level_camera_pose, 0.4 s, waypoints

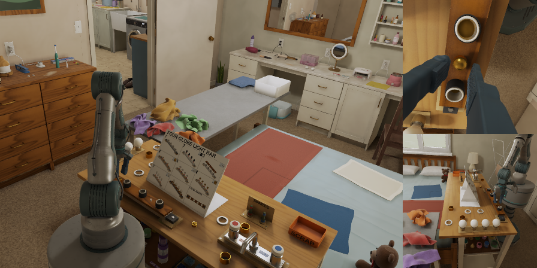R -355 971 1354, -8 99 -7, -67 -10 -73, 31. Base. Camera 1863, 3 46 89, 100 -7 0
R411743588492599493433490427031 B500500500

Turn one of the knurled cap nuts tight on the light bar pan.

R414743587502600490519490402031 B499500500
